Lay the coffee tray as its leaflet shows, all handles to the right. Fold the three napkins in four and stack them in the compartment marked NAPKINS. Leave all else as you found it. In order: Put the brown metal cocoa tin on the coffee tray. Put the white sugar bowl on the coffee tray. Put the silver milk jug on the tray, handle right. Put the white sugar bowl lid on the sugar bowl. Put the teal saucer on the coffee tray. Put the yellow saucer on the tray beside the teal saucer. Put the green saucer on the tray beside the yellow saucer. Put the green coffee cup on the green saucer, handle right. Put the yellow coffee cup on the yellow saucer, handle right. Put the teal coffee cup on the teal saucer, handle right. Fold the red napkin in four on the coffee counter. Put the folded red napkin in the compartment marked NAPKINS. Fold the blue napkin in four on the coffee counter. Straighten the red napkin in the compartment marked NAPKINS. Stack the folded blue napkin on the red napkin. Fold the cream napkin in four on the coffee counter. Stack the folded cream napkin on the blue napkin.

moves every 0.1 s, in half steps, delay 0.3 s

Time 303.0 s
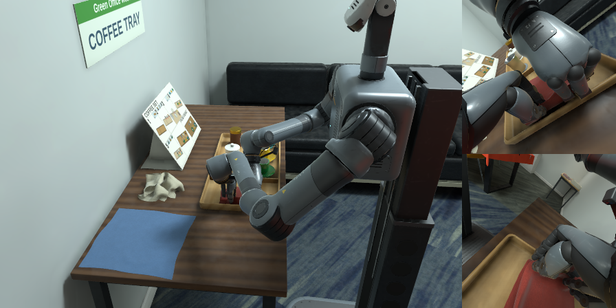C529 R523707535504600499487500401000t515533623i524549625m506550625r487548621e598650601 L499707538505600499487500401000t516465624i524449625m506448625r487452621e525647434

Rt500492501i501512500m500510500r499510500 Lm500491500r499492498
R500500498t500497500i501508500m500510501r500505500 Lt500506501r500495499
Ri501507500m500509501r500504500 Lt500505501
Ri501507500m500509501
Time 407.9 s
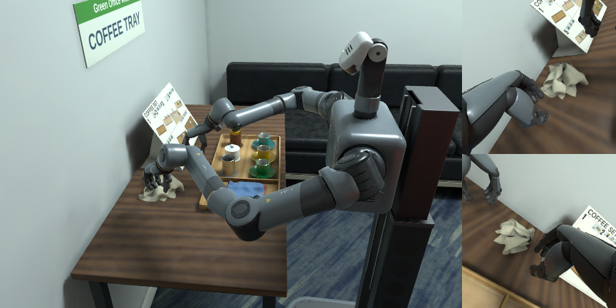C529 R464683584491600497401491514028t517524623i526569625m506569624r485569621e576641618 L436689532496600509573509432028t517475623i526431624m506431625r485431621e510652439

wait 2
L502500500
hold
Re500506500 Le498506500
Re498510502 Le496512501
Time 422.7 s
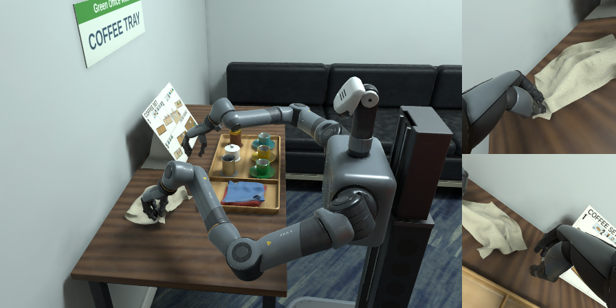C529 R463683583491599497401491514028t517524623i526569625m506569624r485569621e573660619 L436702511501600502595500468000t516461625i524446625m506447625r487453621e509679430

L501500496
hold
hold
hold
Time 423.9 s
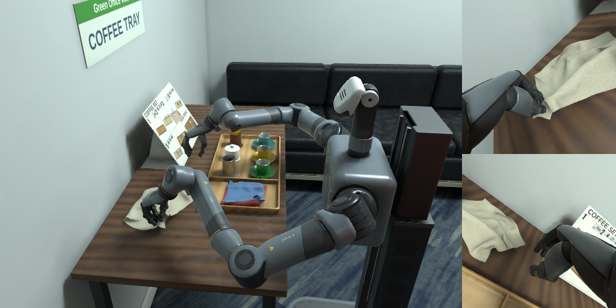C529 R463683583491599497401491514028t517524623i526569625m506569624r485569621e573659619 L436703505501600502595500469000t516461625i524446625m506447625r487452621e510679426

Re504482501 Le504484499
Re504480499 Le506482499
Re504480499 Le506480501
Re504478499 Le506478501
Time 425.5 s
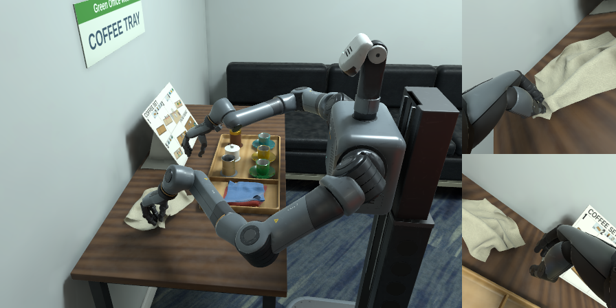C529 R463683584491600497401491514028t517524623i526569625m506569624r485569621e576641618 L436703505501600502595500469000t516461625i524446625m506447625r487452621e516660426

Re501476496 Le507470507
R502500500e501480496 Le505474507
Re501484496 L500498500e505480505
Re501488496 Le503484506
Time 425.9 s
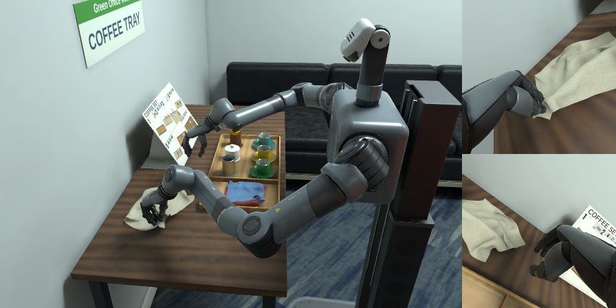C529 R463683583491599497401491513028t517524623i526569625m506569624r485569621e576636617 L436703506501600502595500469000t516461625i524446625m506447625r487452621e517654427

R500498500e500490498 Le503486504
Re500492498 L500500500500498500500e503488504
L500498500e501492504
Le500494502
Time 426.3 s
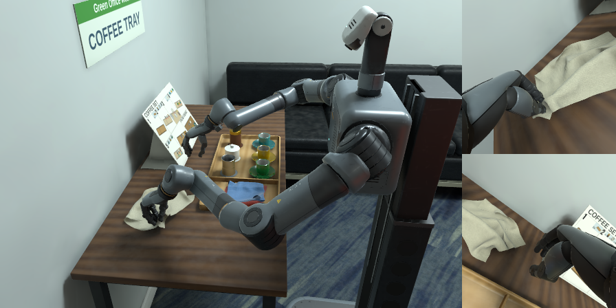C529 R464683583491600497401491513028t517524623i526569625m506569624r485569621e576632616 L436703506501600502595500469000t516461625i524446625m506447625r487452621e518649428

hold
hold
hold
R496500487500498500500
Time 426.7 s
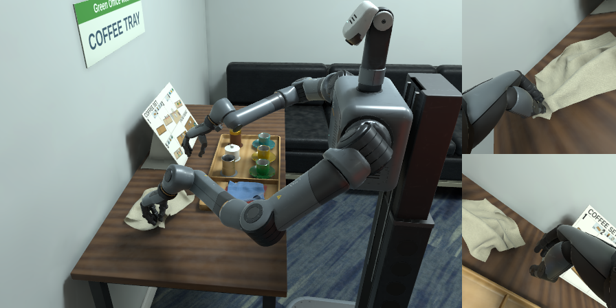C529 R464683583491600497401491514028t517524623i526569625m506569624r485569621e576631616 L436703505501600502595500470000t516461625i524446625m506447625r487453621e519647429

R493504473502496498500
R489510461501494496500
R486512454501494496500
R486512452501494496500
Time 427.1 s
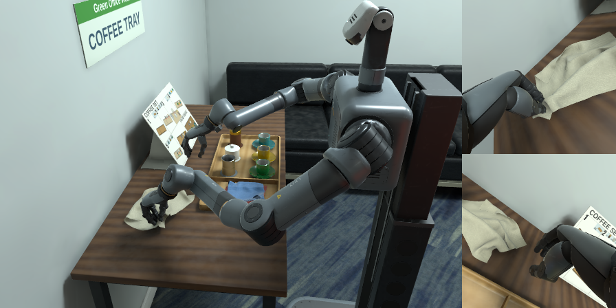C529 R463683581491600497401491512028t517524623i526569625m506569624r485569621e576631615 L436703506501600502595500470000t516461625i524446625m506447625r487453621e519647429

R487514449501494496500
R487514449501492496500
R487514449501492496500
R485514450501492496500
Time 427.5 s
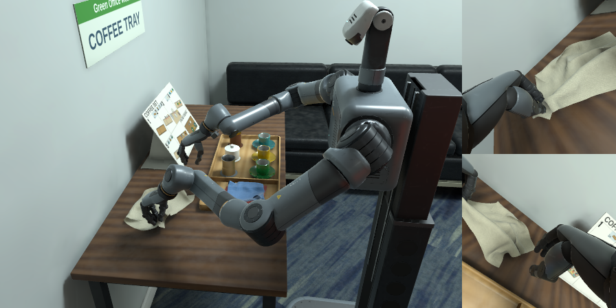C529 R460686571495600497400495508028t517524623i526569625m506569624r485569621e570634612 L436703505501600502595500470000t516461625i524446625m506447625r487453621e519647429

R488520451501492496500
R488526455499494496500
R491534461
R493540473500498500500e486514480
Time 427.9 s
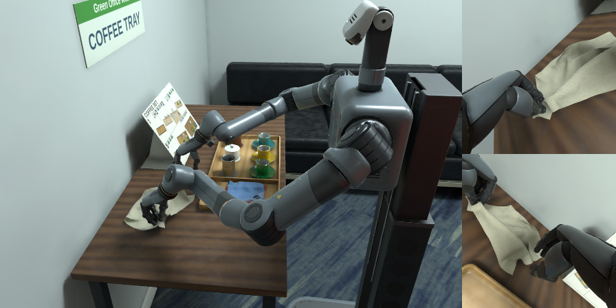C529 R457690560498600498400498502028t517524623i526569625m506569624r485569621e563638606 L436703506501600502595500470000t516461625i524446625m506447625r487453621e519647429

R497544482
R498538490
R501530494
R500514498
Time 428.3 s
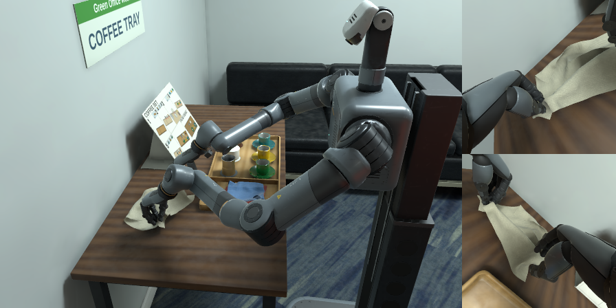C529 R455698553500600498400500499028t517524623i526569625m506569624r485569621e558641601 L436703505501600502595500470000t516461625i524446625m506447625r487453621e519647429

hold
hold
hold
hold
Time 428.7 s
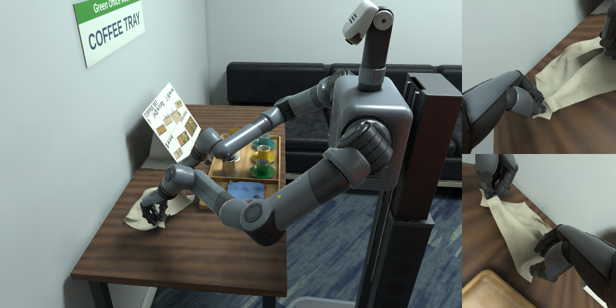C529 R455703552500600498400500499028t517524623i526569625m506569624r485569621e558644598 L436703506501600502595500470000t516461625i524446625m506447625r487453621e519647429

R500506502
R498512502
R498514500
R498514500
R500514500
R500514500
R500514502500502500500
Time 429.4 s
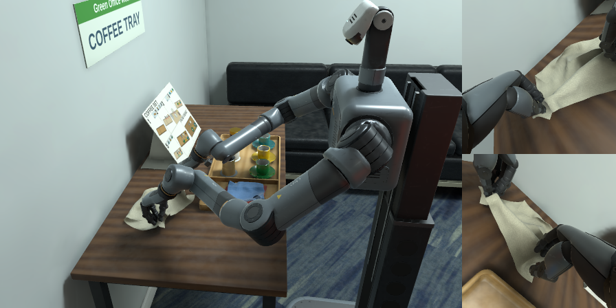C529 R455705552500600498400500499028t517524623i526569625m506569624r485569621e558645598 L436703506501600502595500470000t516461625i524446625m506447625r487453621e519647429

R500514502
R498514500
R498514500
hold
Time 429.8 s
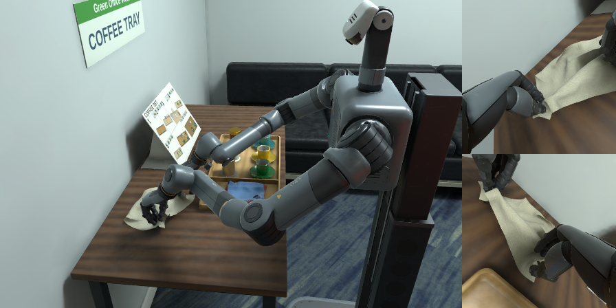C529 R455708552500600498400500500028t517524623i526569625m506569624r485569621e558646597 L436703506501600502595500470000t516461625i524446625m506447625r487452621e519647429

hold
hold
hold
hold
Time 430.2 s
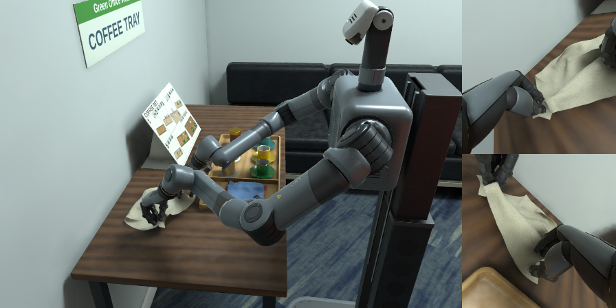C529 R454711553500600498400500500028t517524623i526569625m506569624r485569621e558647596 L436703505501600502595500470000t516461625i524446625m506447625r487453621e519647429

R500500500
R500502500
R500504500
R500506500
R500506500
R500506500
R500506500
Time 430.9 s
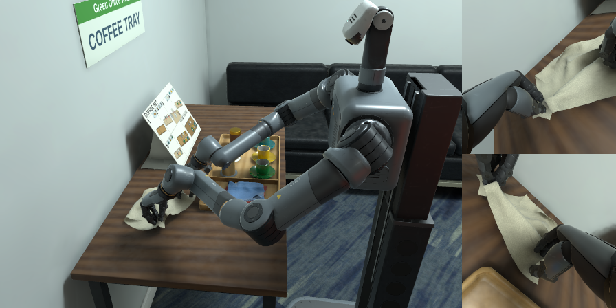C529 R454712553500600498400500500028t517524623i526569625m506569624r485569621e558647596 L436703506501600502595500470000t516461625i524446625m506447625r487453621e519647429

R502506500
R502506500
hold
R502508500m500500501
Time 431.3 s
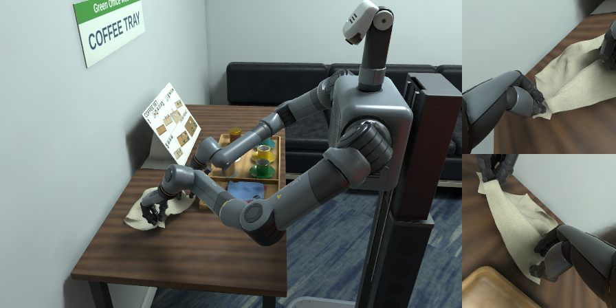C529 R454713553500600498400500500028t517524623i526569625m506569624r485569621e558648595 L436703506501600502595500470000t516461625i524446625m506447625r487453621e519647429

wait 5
Rt500504501i499494500m500496501r500495500
hold
Rt500505500i499494500m500496500r500495500
R500508502t500507500i499494500m500495500r500495500
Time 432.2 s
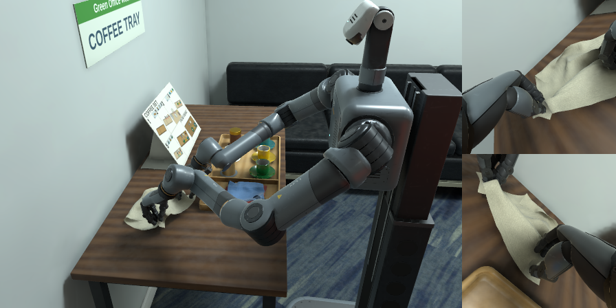C529 R454713553499600498400499500028t517524623i526569625m506569624r485569621e558648595 L436703505501600502595500470000t516461625i524446625m506447625r487453621e519647429

Rt500507499i499494500m500495500r500495500
R500506500t500507499i499494499m500495500r500495500
Rt501507499i499493499m500495500r500494500
Rm500496500r500494500
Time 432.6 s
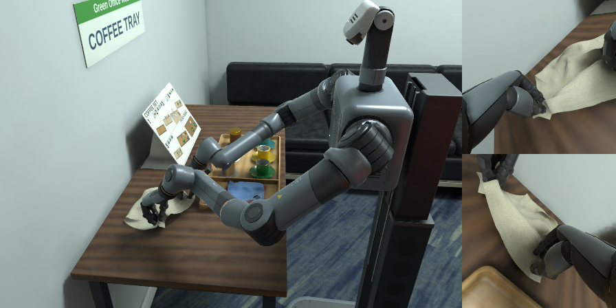C529 R454713552500600498400500500016t516529624i525561625m506562624r486562621e558648595 L437703505501600502595500470000t516461625i524446625m506447625r487453621e519647429

R502506502t500504500i500496500m500496500r501494500
Rt500504500i500495500m500496500r501494500
R502508502t500505500m500496501r501494500
Rt500506500i500495499m500496501r500495499
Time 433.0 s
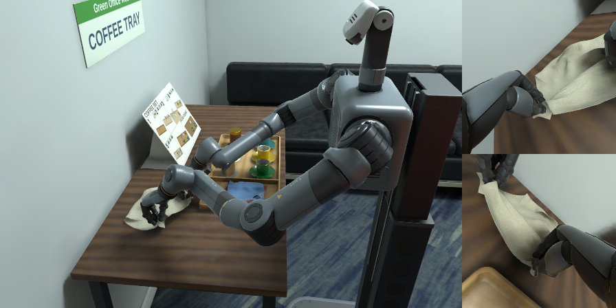C529 R454713552500600498400500500004t517535623i524554624m506556624r487555621e558648595 L436703505501600502595500470000t516461625i524446625m506447625r487452621e519647429

Rt500502499m500495500
Rt500505498i500497499m500499499
R502508502t501510497i500494498m500498499r500499500
R502508502t501514496i499493497m500498498
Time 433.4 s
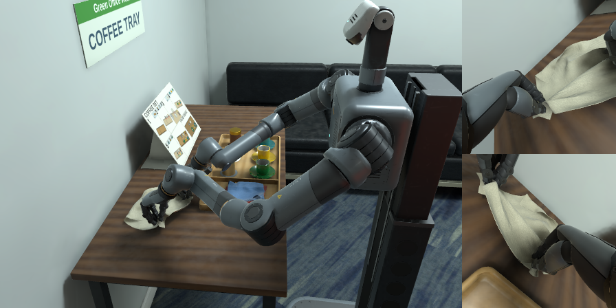C529 R454713552499600498400499500000t517536625i524552625m506553625r487549621e558648595 L436703505501600502595500470000t516461625i524446625m506447625r487453621e519647429

Rt501515496i499492497m500497499
hold
hold
hold
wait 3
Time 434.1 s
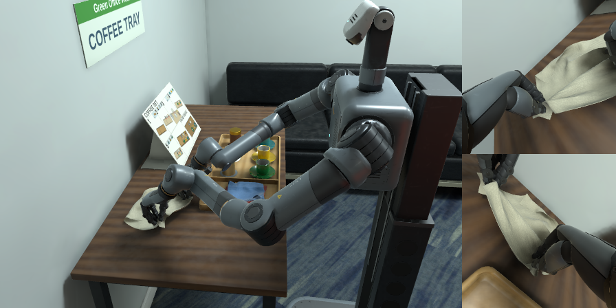C529 R454713552500600498400500500000t516537624i524552625m506553625r487548621e558648595 L437703505501600502595500470000t516461625i524446625m506447625r487453621e519647429

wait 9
R500496500 L501494494500498500500
R500484498 L502486489500494500500
R499470494m500496498 L504480485500492500500
R499460492 L505478483500490500500
R500456490 L507476483500490500500
R498458490 L507474481498490500500
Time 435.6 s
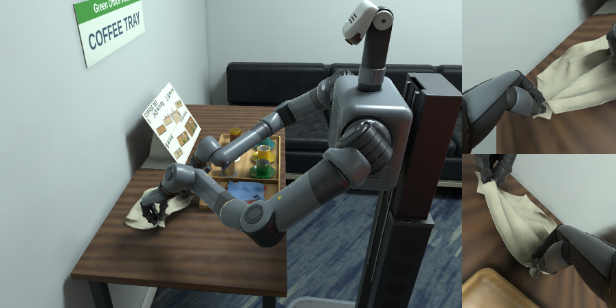C529 R454711552500600498400500500000t516538624i524552625m506553625r487548621e558648595 L437701504501600502596500473000t516461625i524446625m506447625r487453621e519647428

R498462488 L506476479498488500500
R499462484 L508478476500488500500
R501464480 L509478470500492500500
R504468475502502500500 L510478466500496500500
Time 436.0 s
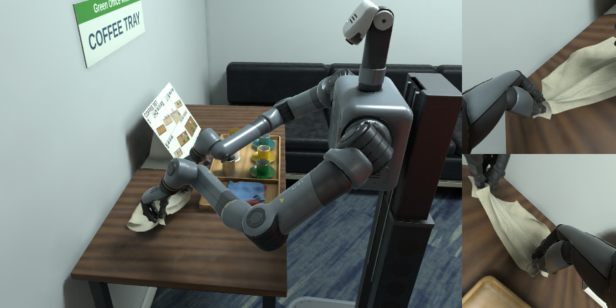C529 R454701550500600498400500500000t516537624i524552625m506553625r487548621e557645597 L438695500500600501598500481000t516461625i524446625m506447625r487453621e520647424

R505472471502504500500 L512480463500498498500
R502474467500504500500 L512480461
R502476467500506500500e482494489 L511482459
R504480465500506500500 L513486457
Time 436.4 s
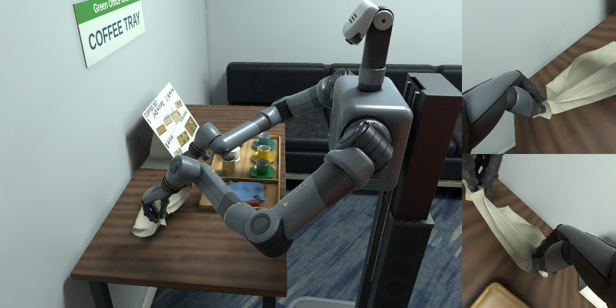C529 R454694545500600499400500501000t516537624i524552625m506553625r487548621e555644596 L440690493500600502599500486000t516461625i524446625m506447625r487453621e521646419

R506482462500504500500 L513486457
R506482464500504500500 L513484459
R504482465500506500500 L513484459
R504482465 L513486457e516484461
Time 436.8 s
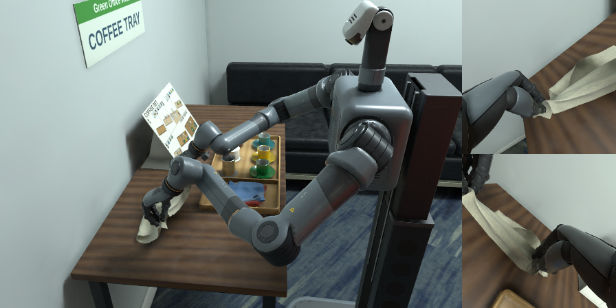C529 R455689537500600498400500505000t516537624i524552625m506553625r487548621e552643594 L443687484500600502599500486000t516461625i524446625m506447625r487453621e524645411

R504482463500504500500 L513484457
R504482465502506500500 L513484457
R506482464502506498500 L513484457
R504482467500504500500 L511486459
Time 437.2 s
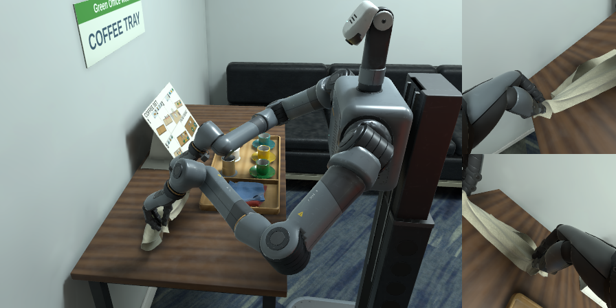C529 R456685529500600498400500508000t516537624i524552625m506553625r487548621e548644590 L446683475500600502599500486000t516461625i524446625m506447625r487453621e528643403

R503484473500504500500 L508488466
R503488479500504500500 L508492474
L504494485
R500500500
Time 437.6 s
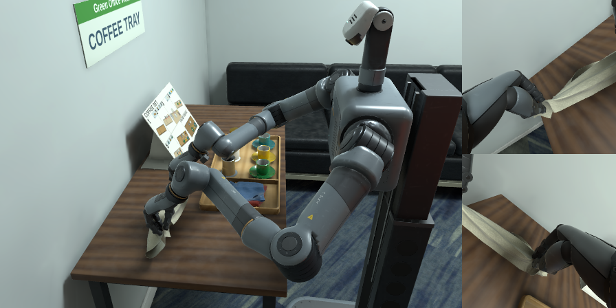C529 R457681521500600498401500512000t516537624i524552625m506553625r487548621e545644585 L449680467500600502599500486000t516461625i524446625m506447625r487453621e533640395

hold
hold
hold
R500500502
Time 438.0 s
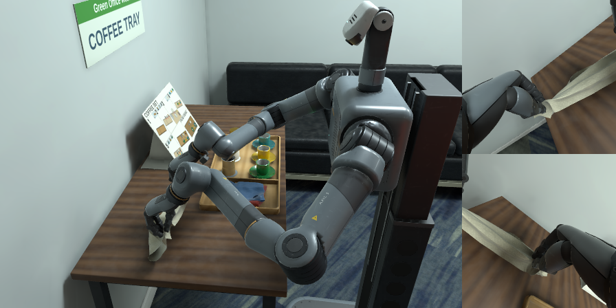C529 R457680518500600498401500513000t516537624i524552625m506553625r487548621e543644583 L450679464500600502599500486000t516461625i524446625m506447625r487453621e535639392

hold
hold
hold
hold
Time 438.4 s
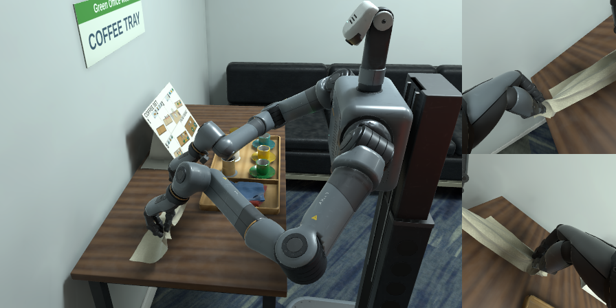C529 R457680518500600498401500513000t516537624i524552625m506553625r487548621e543644583 L449679464501600502599500486000t516461625i524446625m506447625r487453621e535639393

hold
R501496504e499490504 L500496500
R501488504e499480504 L500488500e500484500
R501476504e500472502 L500476498e500474500
R501466504e500464500 L500466498e500464500
R501456504e500458500 L500458500e500458500
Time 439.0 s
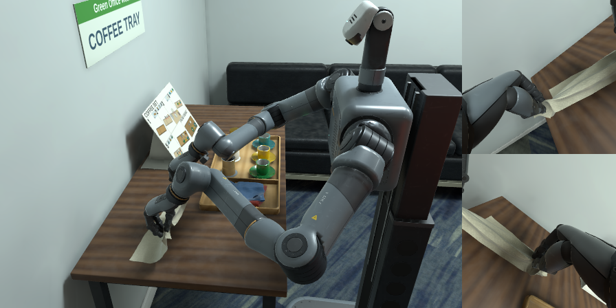C529 R457680518500600498401500513000t516537624i524552625m506553625r487548621e543643583 L450679464501600502599500486000t516461625i524446625m506447625r487453621e535638393

R498448502e498454500 L500448500e498454498
R498450502e498456500 L500450500e498456498
R501458504e500458502 L498456498e500458500
R501458504e500458502 L498456498e500458500
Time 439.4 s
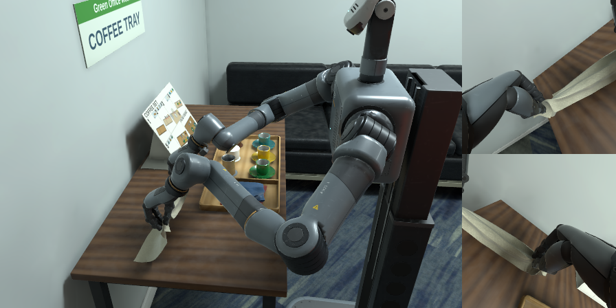C529 R457672518500600498401500513000t516537624i524552625m506553625r487548621e543636583 L450671464500600502599500486000t516461625i524446625m506447625r487453621e535631392

R501460504e500460502 L500460500e500460500
R501464504e500462502 L500464500e500462500
R501464504e500462502 L500462500e500462500
R499464504e500462500 L498462500e500462500
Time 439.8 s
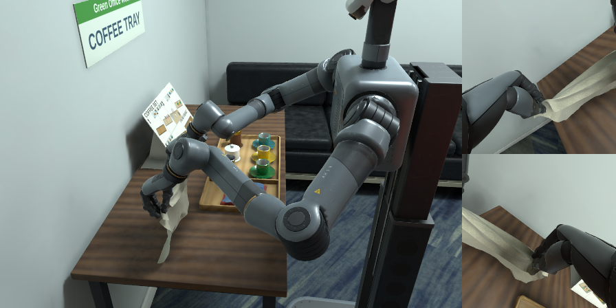C529 R457661518500600498401500513000t516537624i524552625m506553625r487548621e543626583 L449660464501600502599500486000t516461625i524445625m506447625r487453621e534621392

R499462504e500462500 L498462500e500460500
R501464504e502462502 L500464500e500462500
R501466504e502462502 L500464498e502462500
R501462504e500460502 L500460500e500460500
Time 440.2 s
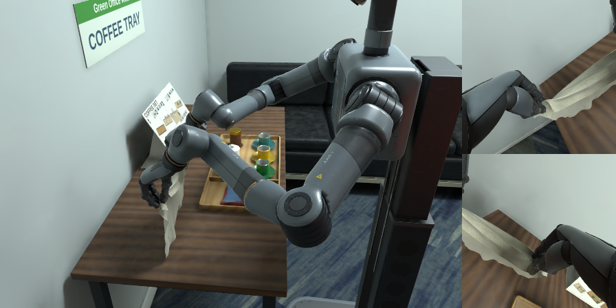C529 R457653518500600498401500513000t516537624i524552625m506553625r487548621e543618583 L450652464501600502599500486000t516461625i524445625m506447625r487453621e534613392

R501460504e500460502 L500460500e500460500
R501462504e500460502 L498460500e500462500
R501466504e500462500 L498462498e500462500
R501468504e502462500 L500466498e502464500
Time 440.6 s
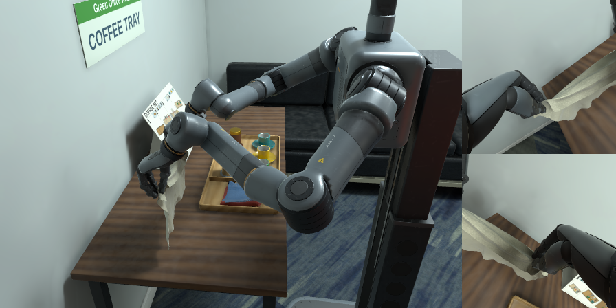C529 R457644518500600498401500513000t516537624i524552625m506553625r487548621e543609583 L450643464501600502599500486000t516461625i524445625m506447625r487453621e534604392

R501472504e502462500 L500472500e502464502
R501482504e502474500 L500482500e502474502
hold
hold
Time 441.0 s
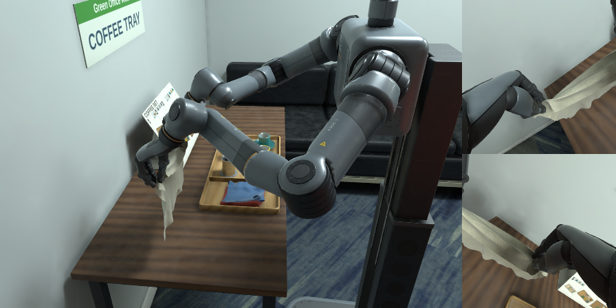C529 R457636518500600498401500513000t516537624i524552625m506553625r487548621e543600583 L450635464501600502599500486000t516461625i524445625m506447625r487453621e534595392

hold
hold
hold
hold
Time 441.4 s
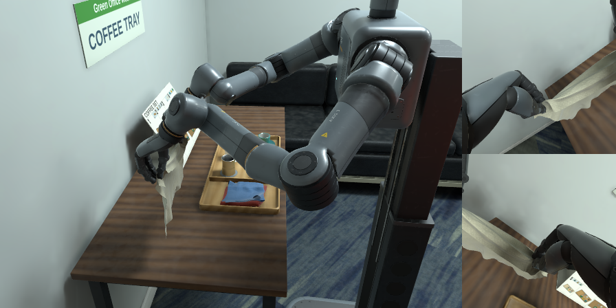C529 R457634518500600498401500513000t516537624i524552625m506553625r487548621e543597583 L450633464501600502599500486000t516461625i524445625m506447625r487453621e535592392

hold
hold
hold
hold
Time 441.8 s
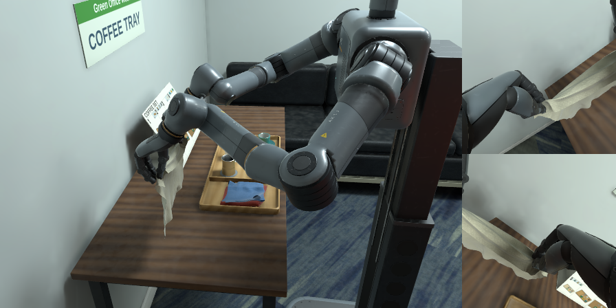C529 R457634518500600498401500513000t516537624i524552625m506553625r487548621e543597583 L450633464501600502599500486000t516461625i524445625m506447625r487453621e535592392

hold
hold
R499506504 L498502500
R494512503 L494506501
R492520503 L490514502
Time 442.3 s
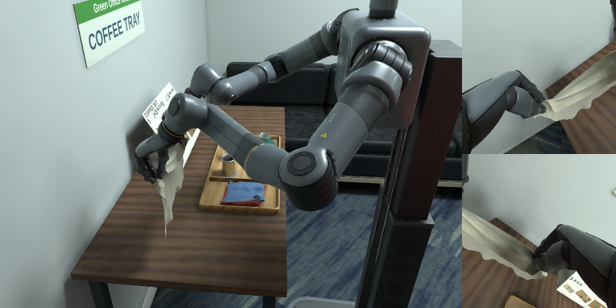C529 R457634518500600498401500513000t516537624i524552625m506553625r487548621e543597583 L450633464501600502599500486000t516461625i524445625m506447625r487453621e535592392

R489528504 L488518502
R486536502 L486522502
R484542503 L484526503
R484548503 L485528505
